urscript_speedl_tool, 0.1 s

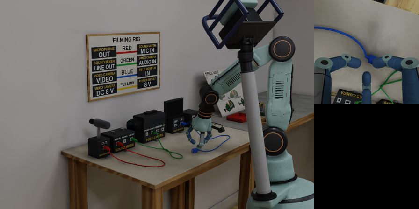R 186 570 1737, -14 96 22, -84 0 -54, 25, tips 0 -20 133, 18 10 133, -18 10 133. Base. Camera 603, 0 21 98, 100 0 0

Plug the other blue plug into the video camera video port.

speedl(in_tool([0.021, -0.010, 0.068, 0.00, 0.00, 0.00]), a=5)
rq_move(210)
set_thumb([0.000, 0.000, 0.000])
set_index([0.000, 0.000, 0.000])
set_middle([0.000, 0.000, 0.000])
set_base([0.000, 0.000, 0.00])
